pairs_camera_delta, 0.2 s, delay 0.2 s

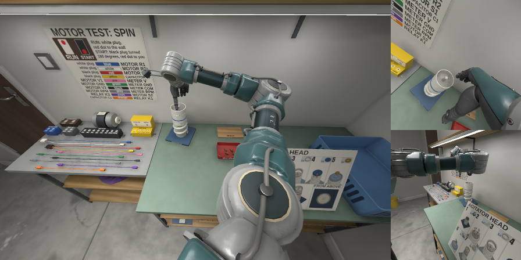R -85 -145 641, 0 70 72, 2 -72 70, 96, tips 15 -11 123, 21 104 125, 4 105 125, -12 106 122, -28 104 103. Base. Head -55 45. Camera 694, 0 -70 -71

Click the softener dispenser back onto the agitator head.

position x=+9 y=+21 z=-47 rotation rx=-0.4 ry=+0.1 rz=-0.1 thumb thumb_x=+0 thumb_y=+0 thumb_z=+0 index index_x=+0 index_y=+1 index_z=+0 middle middle_x=+0 middle_y=+0 middle_z=+0 ring ring_x=+0 ring_y=+0 ring_z=+0 little little_x=+0 little_y=-1 little_z=+1 | base forward=+0 left=+0 turn_left=+0.0
